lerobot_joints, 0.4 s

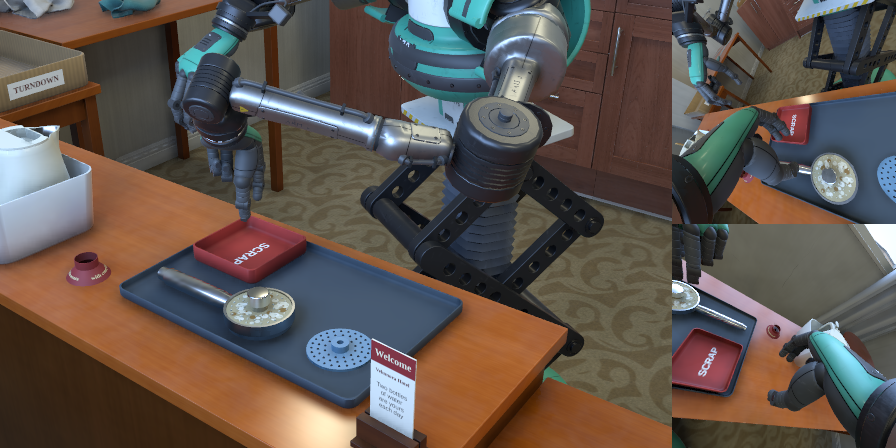R joints 73 42 -61 128 48 -91 56, 453 -56 205, 0 -1 -100, 95 30 0, 56, tips 15 11 124, 24 82 126, 6 82 125, -10 40 66, -22 39 60. L joints 71 53 -55 92 110 -96 -76, 466 202 176, 0 0 -100, 42 91 0, 44, tips 15 -17 124, 24 -76 126, 6 -76 125, -10 -40 66, -22 -39 60. Torso joints 218. Base. Camera 726 1193 680, -32 -82 -47, -93 37 -1
{"right_j1.pos": 72.5, "right_j2.pos": 42.3, "right_j3.pos": -60.8, "right_j4.pos": 128.1, "right_j5.pos": 48.5, "right_j6.pos": -90.7, "right_j7.pos": 55.6, "right_grip.pos": 58, "right_thumb_x.pos": 15.2, "right_thumb_y.pos": 11.3, "right_thumb_z.pos": 124.3, "right_index_x.pos": 23.6, "right_index_y.pos": 82.4, "right_index_z.pos": 125.6, "right_middle_x.pos": 5.9, "right_middle_y.pos": 82.3, "right_middle_z.pos": 125.4, "right_ring_x.pos": -10.0, "right_ring_y.pos": 39.8, "right_ring_z.pos": 66.0, "right_little_x.pos": -21.6, "right_little_y.pos": 39.1, "right_little_z.pos": 59.7, "left_j1.pos": 71.3, "left_j2.pos": 52.8, "left_j3.pos": -54.7, "left_j4.pos": 92.2, "left_j5.pos": 110.4, "left_j6.pos": -95.6, "left_j7.pos": -76.5, "left_grip.pos": 46, "left_thumb_x.pos": 15.4, "left_thumb_y.pos": -17.3, "left_thumb_z.pos": 124.4, "left_index_x.pos": 23.8, "left_index_y.pos": -76.2, "left_index_z.pos": 125.6, "left_middle_x.pos": 5.8, "left_middle_y.pos": -76.5, "left_middle_z.pos": 125.3, "left_ring_x.pos": -9.9, "left_ring_y.pos": -40.4, "left_ring_z.pos": 65.9, "left_little_x.pos": -21.6, "left_little_y.pos": -38.8, "left_little_z.pos": 59.7, "t1.pos": 217.7, "forward.pos": 0.0, "left.pos": 0.0, "turn_left.pos": 0.0}

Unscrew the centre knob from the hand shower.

{"right_j1.pos": 75.3, "right_j2.pos": 27.9, "right_j3.pos": -67.2, "right_j4.pos": 116.6, "right_j5.pos": 43.8, "right_j6.pos": -88.2, "right_j7.pos": 55.0, "right_grip.pos": 58, "right_thumb_x.pos": 15.2, "right_thumb_y.pos": 11.2, "right_thumb_z.pos": 124.3, "right_index_x.pos": 23.5, "right_index_y.pos": 82.6, "right_index_z.pos": 125.6, "right_middle_x.pos": 6.0, "right_middle_y.pos": 82.1, "right_middle_z.pos": 125.3, "right_ring_x.pos": -10.0, "right_ring_y.pos": 39.7, "right_ring_z.pos": 66.2, "right_little_x.pos": -21.6, "right_little_y.pos": 39.2, "right_little_z.pos": 59.6, "left_j1.pos": 79.2, "left_j2.pos": 46.0, "left_j3.pos": -65.2, "left_j4.pos": 80.9, "left_j5.pos": 110.9, "left_j6.pos": -110.4, "left_j7.pos": -104.8, "left_grip.pos": 46, "left_thumb_x.pos": 15.3, "left_thumb_y.pos": -17.5, "left_thumb_z.pos": 124.3, "left_index_x.pos": 23.8, "left_index_y.pos": -76.1, "left_index_z.pos": 125.6, "left_middle_x.pos": 5.9, "left_middle_y.pos": -76.2, "left_middle_z.pos": 125.3, "left_ring_x.pos": -10.1, "left_ring_y.pos": -39.7, "left_ring_z.pos": 66.5, "left_little_x.pos": -21.4, "left_little_y.pos": -38.8, "left_little_z.pos": 59.5, "t1.pos": 217.5, "forward.pos": -0.1, "left.pos": 0.0, "turn_left.pos": 0.0}
